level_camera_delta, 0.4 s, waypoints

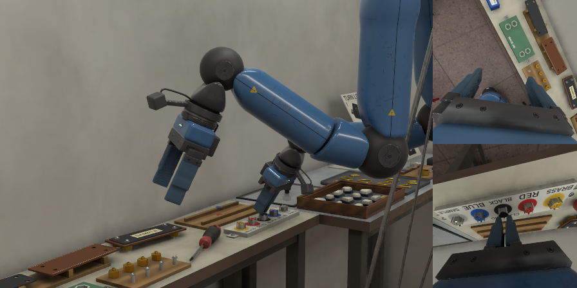R 114 458 1810, -43 85 31, -59 0 -81, 10. L -85 273 1218, -42 91 -4, -27 -8 96, 94. Base. Camera 504, 0 16 99, 100 1 0

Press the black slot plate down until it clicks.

R500508500500500500500 B500500500
